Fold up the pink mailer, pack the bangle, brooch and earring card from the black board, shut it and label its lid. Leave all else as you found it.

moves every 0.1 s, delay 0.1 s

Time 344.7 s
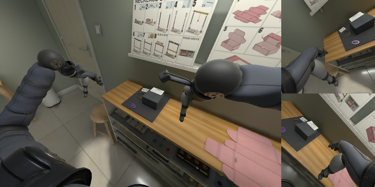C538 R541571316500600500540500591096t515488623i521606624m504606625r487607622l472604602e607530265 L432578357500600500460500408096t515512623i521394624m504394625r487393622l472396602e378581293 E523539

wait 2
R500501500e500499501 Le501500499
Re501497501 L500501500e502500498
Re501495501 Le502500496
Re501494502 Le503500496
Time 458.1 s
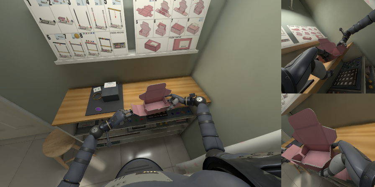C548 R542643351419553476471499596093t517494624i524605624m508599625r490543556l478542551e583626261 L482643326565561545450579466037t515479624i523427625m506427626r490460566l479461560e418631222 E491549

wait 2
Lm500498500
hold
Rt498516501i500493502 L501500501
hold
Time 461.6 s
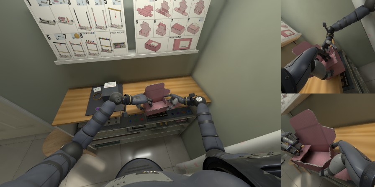C548 R542643351419553476471499596092t516495624i525606624m507598626r490543556l478542551e583626261 L508634338541591511413542476038t515479624i524426626m506427625r490460566l479461560e421620269 E491549

Rt499511501i499493502m500496500 L500503500t500496500i500505500m500502501
R500503499t500504501i500498501m500499500 L501506500t500495500i500506500m500504501
Rt500499500i500501500m500501500 L502509500t500495500i500506500
R500502499 L502513500499500502500t500496500i499506500m500504501
R500501500i500498501 L500516500498500505500t500501500i499507500m500504501
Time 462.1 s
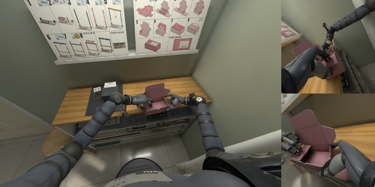C548 R542643351419553476471500596095t516494624i525609623m507600625r490543556l478542551e583626262 L508634338542590512413544476031t515476625i524430626m506429625r490460566l479461560e421620269 E491549

L500517500497500509500
Ri500497501 L500519501495500513500i499508499m500505500
Ri500497501 L500520501494500517500i499509499
L500522501494500519500t500499500
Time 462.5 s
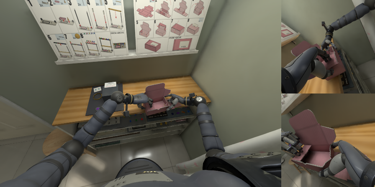C548 R542643351419553476471500596095t516494624i525608623m507601625r490543556l478542551e583626262 L509634339534594510410535475031t515477625i524431626m506430625r490460566l479461560e422618274 E491549

Ri499497501 L499524501494499520500
L498526502493499521500i499509499m500504501
L498528502493499521500
Rm500497501 L497530502493499521500m500503501
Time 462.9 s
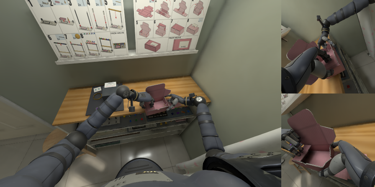C548 R542642351419553476471499596095t516494624i525607624m507601625r490543556l478542551e583626263 L510632339514599505404515474028t515478625i524435626m506434624r490460566l479461560e427612283 E491549

L495532502493499522500m500503501
Rm499497501 L492533502493499521500i500505500m500503501
L488534502494499516500m500502502
R499503503m499496500 L484534501i500502501m500502502
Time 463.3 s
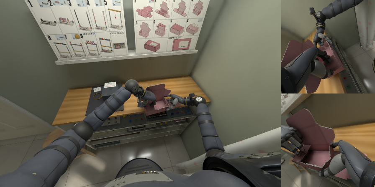C548 R542643351419553475471499596095t516494624i525606624m508602626r490543556l478542551e582626263 L512632339494600500404494474020t515476625i524441624m506441623r490460566l479461560e432607290 E491549

L481534501i500500502
Rm499496500 L482533501496499505500i501498503m500500503
Rm499496500 L483531501498499500500
Ri501498500 L483529500500499494500i502493505m501497505
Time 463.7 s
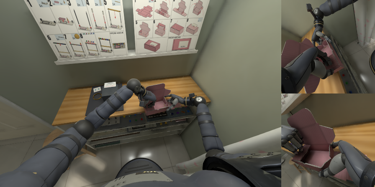C548 R542643351419553475471500596095t517493624i524606624m507600626r490543556l478542551e582626262 L510633339493600500404494474006t515475624i521457619m505451620r490460566l479461560e430607289 E491549

Ri501497500 L484528500500499491500i503491506
Ri501497501 L486528500500499491500i503491506m501496505
Rt499503501i500496502m501498500 L488528500499499495500i503491506m501496505
Ri500494502 L491528500498500499500
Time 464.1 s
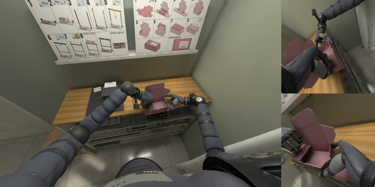C548 R542643351419553475471500596094t517492624i525604624m506599625r490543556l478542551e583626262 L509633339507600504404508474005t515476625i521460619m506453620r490460566l479461560e426611283 E491549

R500502503t498504501 Li503490506m500497505
Lt501487498i503489505m500494504r500500499l500500499
Rt498505501 Lr500500498l500500498
Ri500497501 Lt501487498
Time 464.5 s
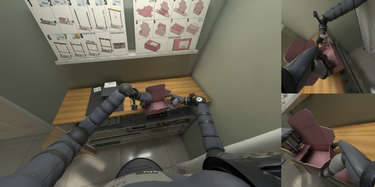C548 R542643351419553475471500596092t516492624i524600626m507599625r490543556l478542551e583626262 L509633339508600505404509474001t515473625i520461619m505454619r490460565l478461559e426612283 E491549

Rt499506501m500500501 Lm501494505r500499498l501500498
Ri500496501
R499503504t500506501
R499504505
Rt500506501m501500500
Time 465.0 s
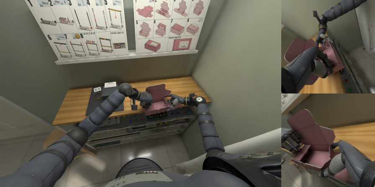C548 R542643351419553475471500596092t516493624i524600626m507599626r490543556l478542551e583626263 L508633339508600505404509474000t515472625i521460619m506453619r490459563l479461557e426612283 E491549

Ri499496501m500500499
Rt500507501i499495501m500501499
hold
R499503504t500505501m500503500 L494526501
R499502504t499500501i499494502m500506500r500499502l501498502 L494519501
R499501504t499501501m499506500r500498506l500499503 L495512500
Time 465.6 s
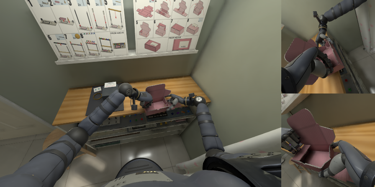C548 R542643351419553475471500596094t516491623i524599626m507602626r490543556l478542551e583626263 L508633339508600504404508474000t516470624i521459620m506452620r490459563l479461557e425611283 E491549

Rr500499505l501498506 L496504500m500497504
R499501501t499506502i499495501r500499503l500499504 L497499500t500493498i502493504
Rt498507502r500500502 L498499499i501495503
Rt498508502i499497500r500500502l500500502 Lt500495499i500499501m500501500r500500499
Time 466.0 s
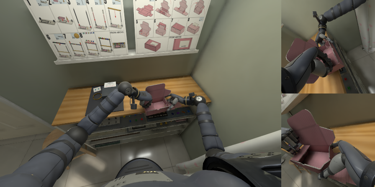C548 R542643351419553475470500596096t516487623i523597627m506606625r490541561l478540556e583626262 L507631338506600503404507474000t515464623i523453623m506450623r490459563l479461557e425611283 E491549

Rt498509502i500499500r500500502 Lt500495499i500501500l500500499
Rr500500502 Lt501494499i500502500m500502499
Ri500499500r500500502l501500501 Lt501493498i500502500m500503499r500500499
Ri500499500r500500502l501500502 Lt501492497i499503499m500503499l500499499
